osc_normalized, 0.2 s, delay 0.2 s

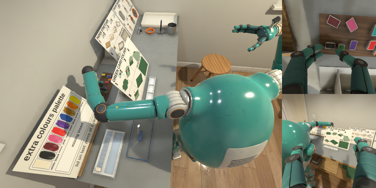R 293 -198 388, 3 99 -11, 99 -1 12, 126, tips 0 -75 146, 12 74 147, -12 74 147. L 365 646 50, -2 -1 -100, 93 -36 -1, 33, tips 0 26 145, 12 -25 147, -12 -25 147. Base. Camera -211 409 847, 54 -5 -84, -19 -98 -7

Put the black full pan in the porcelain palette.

[0.000, 0.000, 0.000, 0.000, 0.000, 0.000, -1.00, 0.000, 0.000, 0.000, 0.000, 0.000, 0.000, 0.000, 0.000, 0.000, -0.003, 0.017, -0.007, 0.000, 0.000, 0.000, 0.44, 0.000, 0.012, 0.000, 0.000, -0.006, 0.000, 0.000, -0.012, 0.000, 0.000, 0.000, 0.000]
